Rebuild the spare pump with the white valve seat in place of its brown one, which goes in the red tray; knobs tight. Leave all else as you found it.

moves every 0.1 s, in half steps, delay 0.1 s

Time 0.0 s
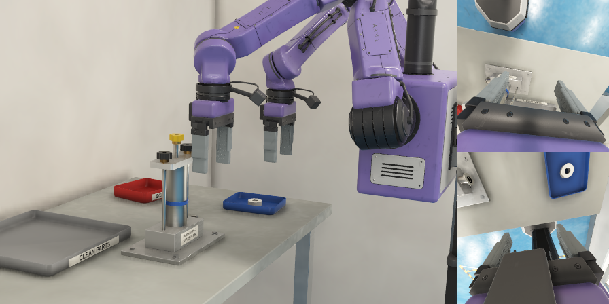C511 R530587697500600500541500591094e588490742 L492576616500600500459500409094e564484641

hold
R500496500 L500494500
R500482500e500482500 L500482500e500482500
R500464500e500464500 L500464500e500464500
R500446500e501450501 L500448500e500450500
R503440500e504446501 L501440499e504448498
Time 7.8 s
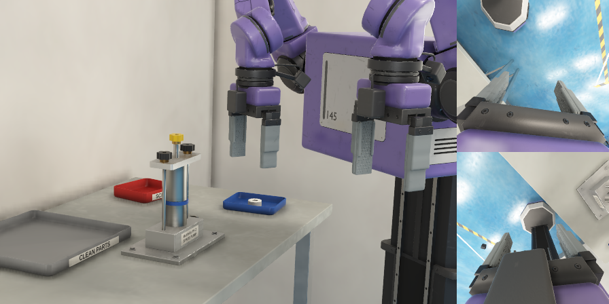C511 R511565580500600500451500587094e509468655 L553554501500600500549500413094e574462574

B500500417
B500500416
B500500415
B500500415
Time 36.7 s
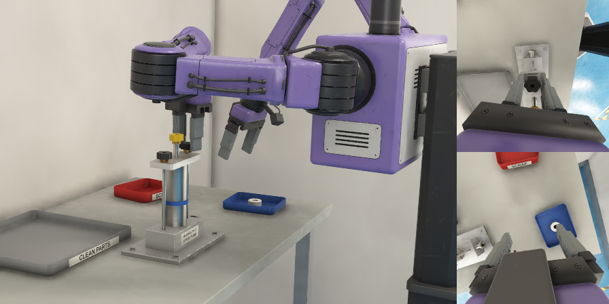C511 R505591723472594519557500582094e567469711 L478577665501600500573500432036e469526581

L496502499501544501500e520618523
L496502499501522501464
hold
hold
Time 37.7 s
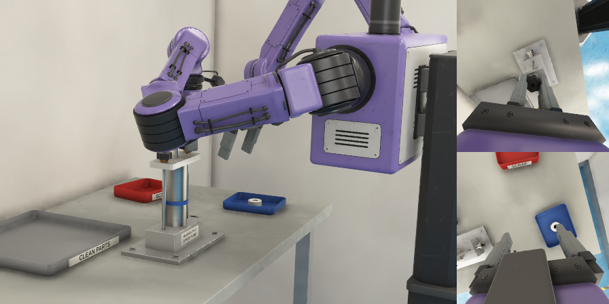C511 R505591723472594519557500582094e567469711 L478577664501600501554500416026e471549585

L501500501500366500500e490454491
L501500501500360500500
L501500501499358499500e492452490
L501500501499356499500
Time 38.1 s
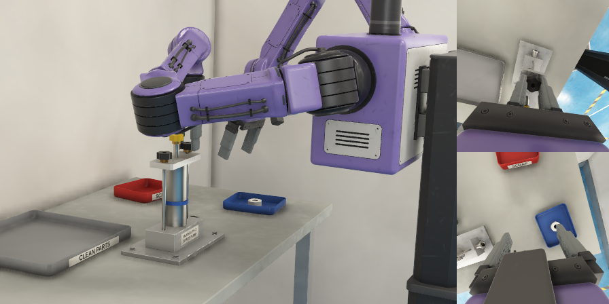C511 R505591723472594519557500582094e567469711 L478577664500600501598500479026e470542583

L500500500500356500500e495454490
L499500501500356500500
L499500501500356500500e498458496
L499500501501356499500
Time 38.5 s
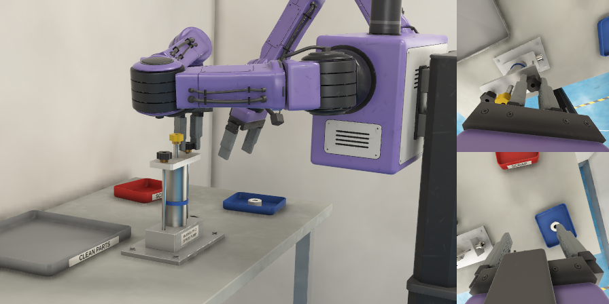C511 R505591723472594519557500582094e567469711 L478577664499600500578500563026e469533582

L499500501501356499500e501456499
L499500501501356499500
L497500500501358499500e503460497
L497500500500358500500
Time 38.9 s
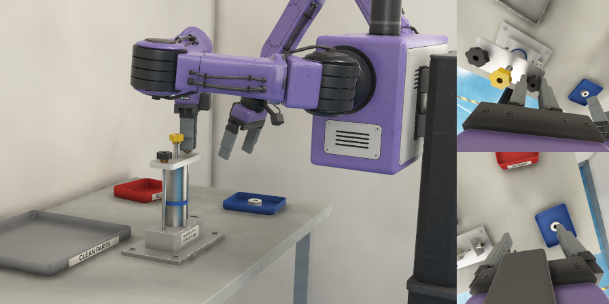C511 R505591723472594519557500582094e567469711 L478577665500600500501500600026e469525581

L499500499500356500500e506458500
L499500499500356500500
L499500499500356500500e507462498
L499500499500356500500
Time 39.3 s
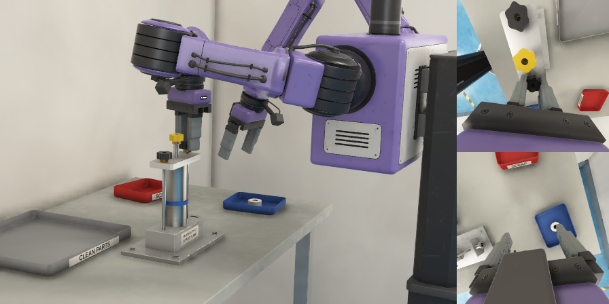C511 R505591723472594519557500582094e567469711 L478577665500600499423500564026e470517582

L500500497500356500500e510458501
L500500497500358500500
L500500497500358500500e514454502
L500500497500358500500
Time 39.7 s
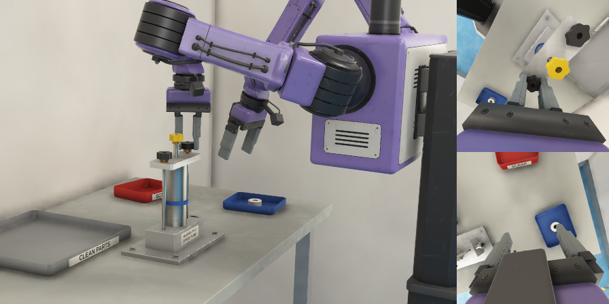C511 R505591723472594519557500582094e567469711 L478577665500600499402500482026e472509582

L501500496500356500500e517454508
L503500497500356500500
L503500497500356500500e522454509
L503500497500358500500
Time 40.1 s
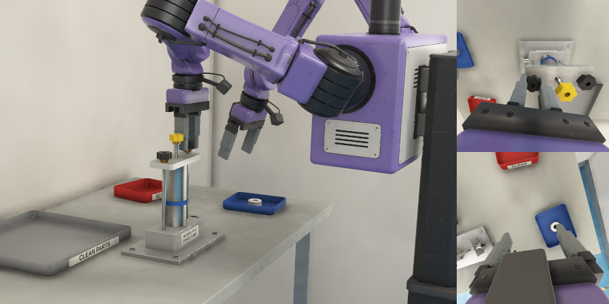C511 R505591723472594519557500582094e567469711 L478577665500600500452500412026e475500584

L504500498500358500500e528450514
L504498498500358500500
L503498500500356500500e536446519
L506498500500356500500e557428535
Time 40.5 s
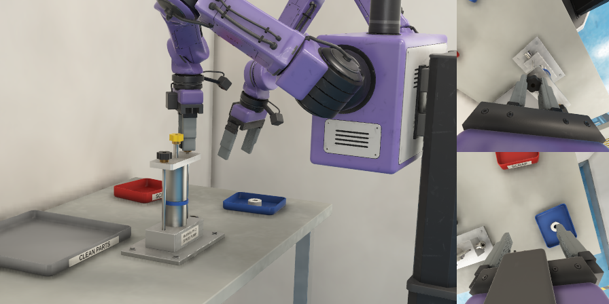C511 R505591723472594519557500582094e567469711 L478577664501600500537500407026e480491586

L506496500500358500500e592406559
L506496500500366500500e620400579
L503494500499404501500
hold
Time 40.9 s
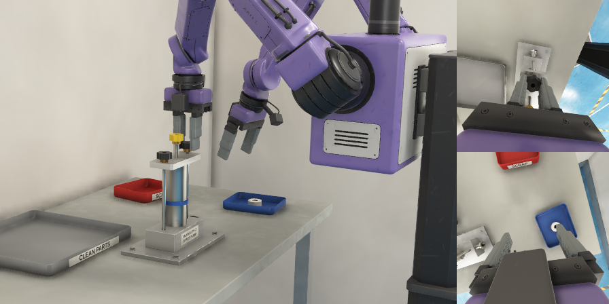C511 R505591723472594519557500582094e567469711 L478577664500600501594500466026e494476595

hold
L500500500
hold
hold
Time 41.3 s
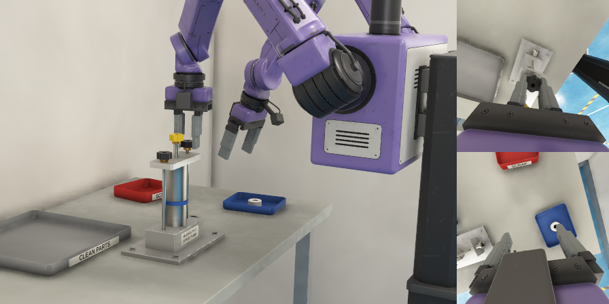C511 R505591723472594519557500582094e567469711 L478576664500600500598500479026e500473599

hold
hold
L503500500
hold
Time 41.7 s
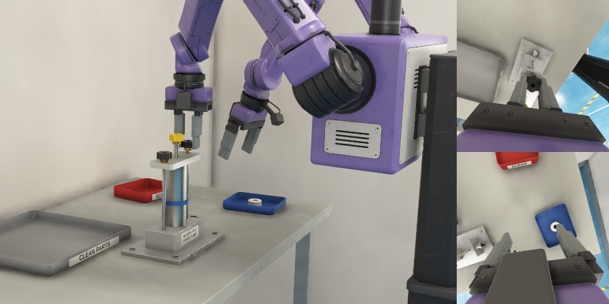C511 R505591723472594519557500582094e567469711 L478576665500600500598500478026e500473600

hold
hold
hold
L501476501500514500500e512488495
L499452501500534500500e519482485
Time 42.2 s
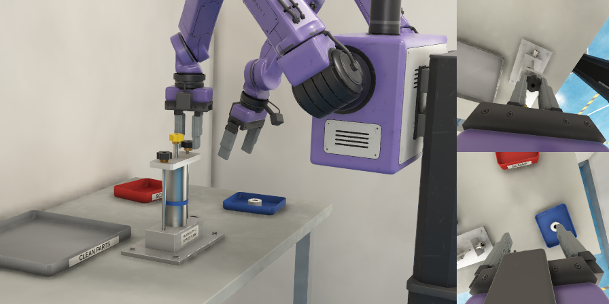C511 R505591723472594519557500582094e567469711 L478576665500600500598500478026e500473600

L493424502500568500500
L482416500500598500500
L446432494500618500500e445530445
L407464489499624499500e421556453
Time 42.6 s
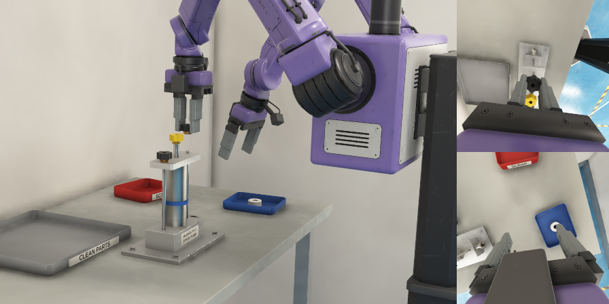C511 R505591723472594519557500582094e567469711 L477565665500600500584501445026e501471595

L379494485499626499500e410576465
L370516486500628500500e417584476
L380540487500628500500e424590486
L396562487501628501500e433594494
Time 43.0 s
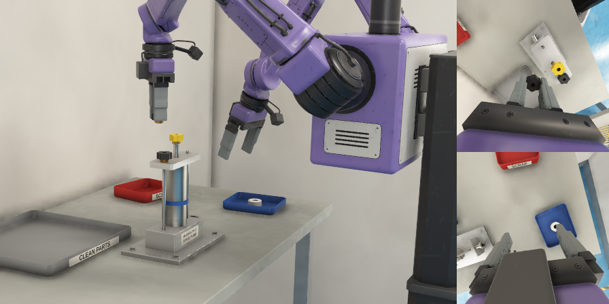C511 R505591723472594519557500582094e567469711 L459561663501600500521500402027e487482587

L413588489500628503500e442598499
L424606491500628503500e449602503
L432620492500628503500e455604508
L435624495501630501500e464604510
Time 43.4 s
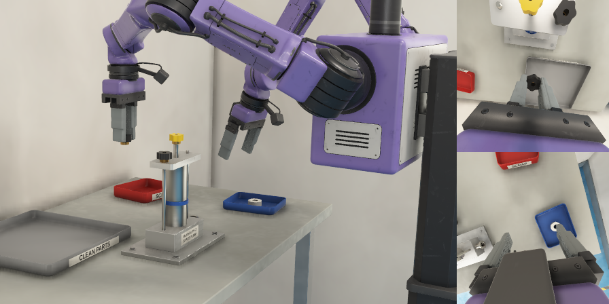C511 R505591723472594519557500582094e567469711 L444572661501600500454500411026e476500587

L437626495501630501500e471606517
L442628496501630501500e481604521
L455628497501626501500e489598525
L466628499501622501500e494594524
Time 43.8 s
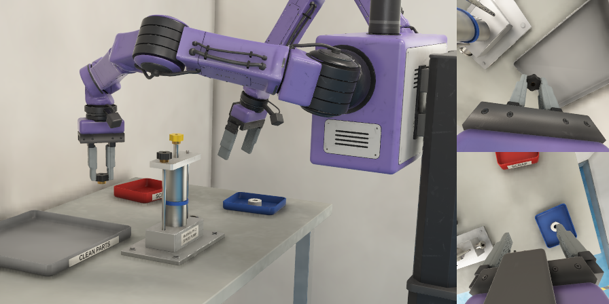C511 R505591723472594519557500582094e567469711 L431594659501600499404501470026e470518590

L483616501501608501500e501582523
L495598503501592501500e504568520
L502572504501564501500e506546511
L503552505501540501500
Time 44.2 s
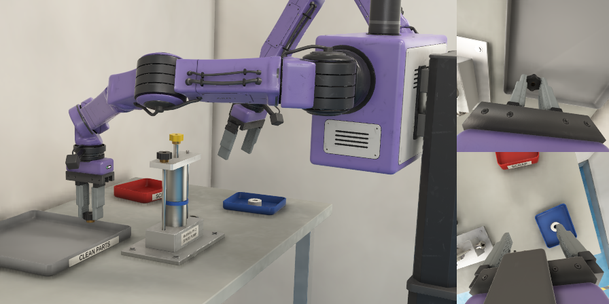C511 R505591723472594519557500582094e567469711 L425617658501600499411501546026e470534594

L502538504501520501500
L503530503
L501518501
L501510501500500500516
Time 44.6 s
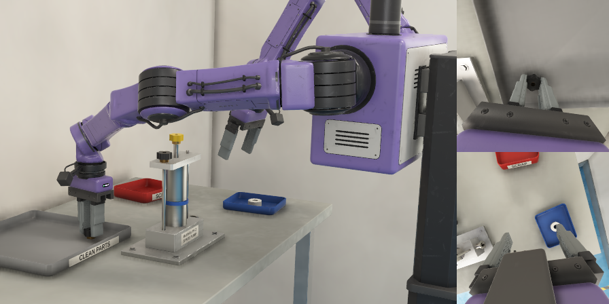C511 R505591723472594519557500582094e567469711 L426625659500600500421501562026e471539596

L501510501500500500500
hold
hold
hold
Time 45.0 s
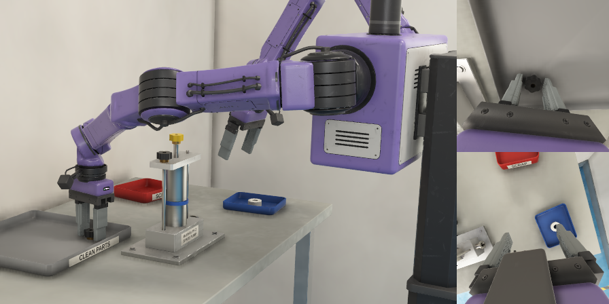C511 R505591723472594519557500582094e567469711 L426627659500600500421500562042e471539596

hold
hold
hold
L497500500
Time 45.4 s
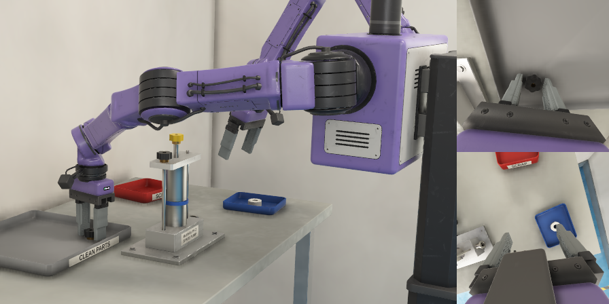C511 R505591723472594519557500582094e567469711 L426627659500600500421500562042e471539596

hold
hold
hold
L500474500500504500500
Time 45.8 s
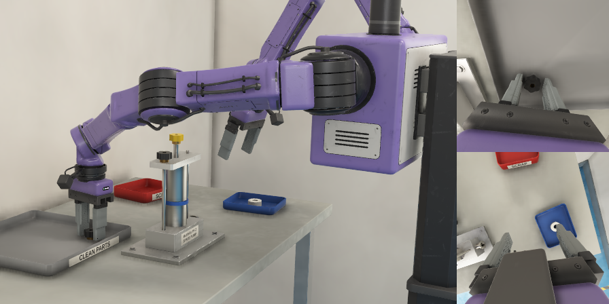C511 R505591723472594519557500582094e567469711 L426627659500600500421500562042e471539596

L500446500500514500500
L500412500500548500500e493460472
L503390497500582500500e492458464
L512376492500608500500e492454458
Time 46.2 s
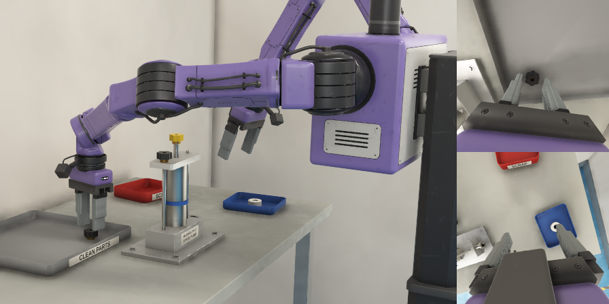C511 R505591723472594519557500582094e567469711 L426621659500600500425500566042e470535593

L523374489500620500500e495452452
L536374484499624499500e499452448
L546376479499626499500e501456445
L550376478499626499500e503462449
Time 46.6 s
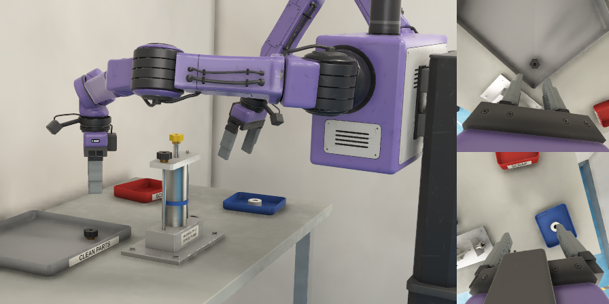C511 R505591723472594519557500582094e567469711 L429597657500600500490500599042e469526585

L553378477500626500500e505464453
L554382476500626500500e506468457
L558388474499624499496e509470457
L569404471499624499500e508484459
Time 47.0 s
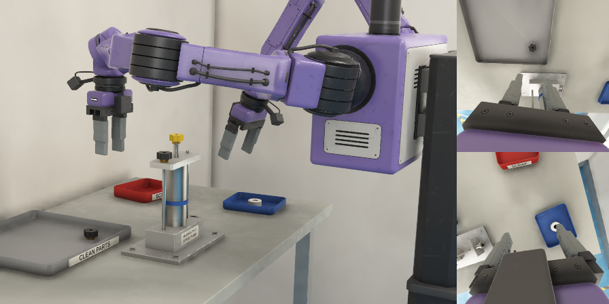C511 R505591723472594519557500582094e567469711 L437578654499600501554500584042e470520575

L583424464499624499500
L597450458499624499500
L604474453499618499500
L594502458499600499500
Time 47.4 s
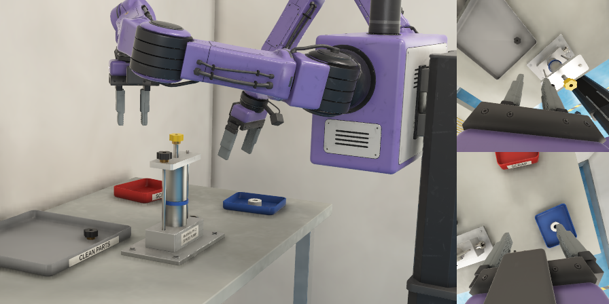C511 R505591723472594519557500582094e567469711 L450561649499600501597500523038e472517566

L576524466499578499500e508530459
L548550479499550499500e503540476
L525566490499526499500
L508572497
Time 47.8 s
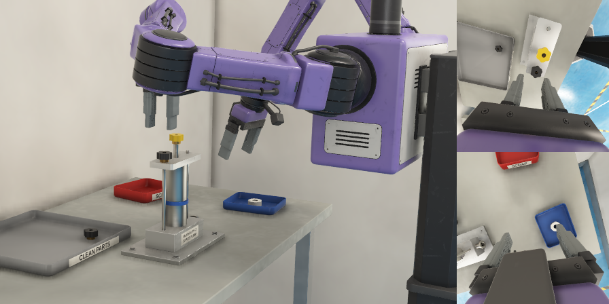C511 R505591723472594519557500582094e567469711 L465562642499600501594501465038e473522559

L504568498
L503556500
L503542500
L500524500
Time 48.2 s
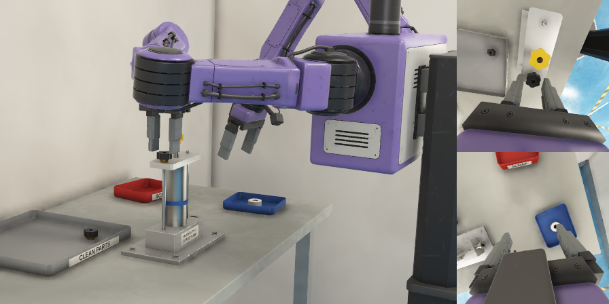C511 R505591723472594519557500582094e567469711 L467575641500600500591500458038e473528557

L500510500500500500462
hold
hold
hold
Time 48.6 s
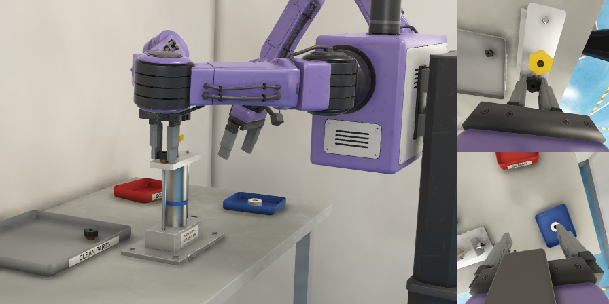C511 R505591723472594519557500582094e567469711 L467578641500600500591500458026e473529557

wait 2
L500500500500450500500
L500500500500400500500e500484503
L500500500501364499500
L500500500501356499500
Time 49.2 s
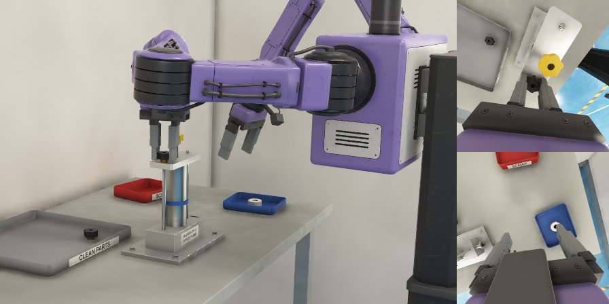C511 R505591723472594519557500582094e567469711 L467578641500600500600500493026e473527557

L500500500501354499500e503474497
L500500500501354499500
L500500500501354499500
L500500500501354499500e504472498
